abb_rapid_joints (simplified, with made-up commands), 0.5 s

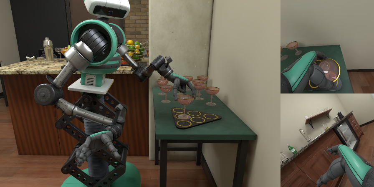R joints -41 8 15 120 113 98 2, 119 -544 77, 31 -93 -20, -92 -34 17, 96, tips 15 -12 123, 21 106 124, 4 106 125, -13 107 122, -28 104 102. L joints 46 9 -64 108 3 -88 98, 464 -131 146, 15 -48 -87, -95 -31 0, 82, tips 15 2 125, 24 -95 126, 6 -96 125, -10 -42 56, -22 -41 51. Torso joints 239. Base. Camera 271 -1140 465, -3 96 -28, 100 3 -1
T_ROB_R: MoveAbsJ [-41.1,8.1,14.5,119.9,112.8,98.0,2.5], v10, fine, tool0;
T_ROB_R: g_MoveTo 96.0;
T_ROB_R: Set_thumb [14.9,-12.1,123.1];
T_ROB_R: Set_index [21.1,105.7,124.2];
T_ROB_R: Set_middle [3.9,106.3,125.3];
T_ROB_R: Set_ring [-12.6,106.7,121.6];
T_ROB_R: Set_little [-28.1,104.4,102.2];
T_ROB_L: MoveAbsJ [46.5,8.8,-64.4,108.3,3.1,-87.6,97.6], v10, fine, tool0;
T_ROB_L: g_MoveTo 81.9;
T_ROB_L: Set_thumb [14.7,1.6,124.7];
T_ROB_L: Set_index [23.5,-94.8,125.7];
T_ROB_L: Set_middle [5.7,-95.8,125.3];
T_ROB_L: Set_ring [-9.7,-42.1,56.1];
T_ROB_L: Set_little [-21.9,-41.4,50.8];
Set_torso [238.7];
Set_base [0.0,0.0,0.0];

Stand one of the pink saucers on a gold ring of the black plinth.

T_ROB_L: MoveAbsJ [46.4,7.4,-65.0,107.3,2.1,-87.4,98.0], v30, fine, tool0;
T_ROB_L: g_MoveTo 66.9;
T_ROB_L: Set_thumb [16.7,-13.4,125.7];
T_ROB_L: Set_index [22.5,-85.1,126.7];
T_ROB_L: Set_middle [6.1,-89.6,125.3];
T_ROB_L: Set_ring [-10.7,-43.1,56.0];
T_ROB_L: Set_little [-21.6,-41.4,50.8];
Set_base [0.1,-0.1,0.0];
